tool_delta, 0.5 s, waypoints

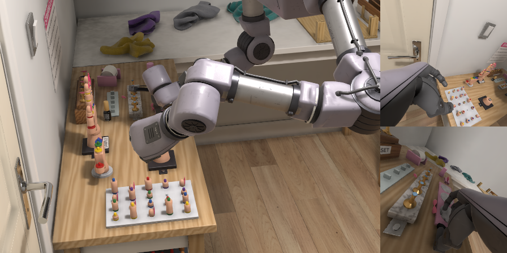R -141 942 1881, -2 98 17, 13 -17 98, 26, tips 16 18 108, 23 74 110, 5 44 74, -11 40 66, -27 38 60. L -101 639 1139, 8 69 72, 99 -16 4, 24, tips 15 -20 125, 23 -73 125, 5 -43 74, -11 -40 66, -27 -38 59. Base. Camera 949, -2 47 88, 100 5 0

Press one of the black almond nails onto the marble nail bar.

R501506498500500500501t500500500i499500500m500500500r500500500l500500500 L500500500500500500499t500500500i500500500m500500499r500500500l500500500 B500500500
